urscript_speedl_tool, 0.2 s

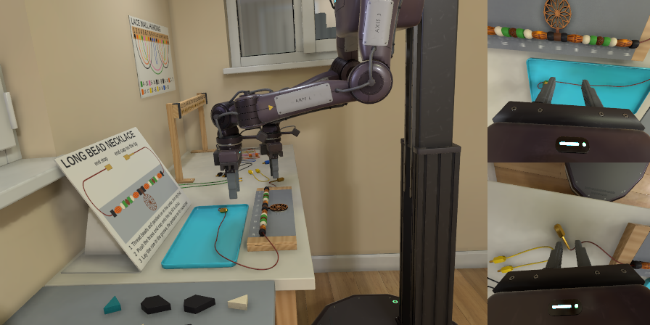R 79 381 1328, 1 100 0, 15 0 -99, 24. L -53 324 995, 0 100 1, -9 1 -100, 50. Base. Camera 417, -2 24 97, 100 8 0

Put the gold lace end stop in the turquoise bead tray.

speedl(in_tool([-0.007, 0.017, -0.068, 0.01, 0.00, 0.68]), a=5) # right
rq_move(140) # right
speedl(in_tool([0.105, 0.172, -0.107, 0.00, 0.00, 0.00]), a=5) # left
rq_move(140) # left
set_base([0.000, 0.000, 0.00])
